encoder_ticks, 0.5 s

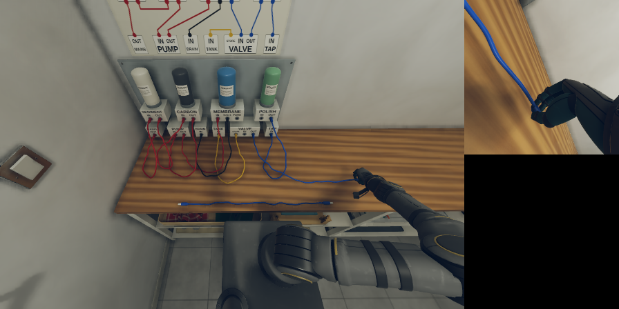R joints 106 58 52 101 31 3 -120, 371 -441 887, 17 -40 -90, 98 -2 19, 9, tips 12 29 104, 20 51 105, 5 50 105. Torso joints 573. Base. Head 0 52. Camera 14 157 1538, 62 0 -79, 0 -100 0
3255,2704,2642,3195,2401,2081,686,9,12,29,104,20,51,105,5,50,105,573,0,0,2048,2047,2641

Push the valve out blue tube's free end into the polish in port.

3196,2441,2627,3222,2439,2354,727,0,15,49,96,18,40,101,4,41,101,573,0,0,2048,2047,2641
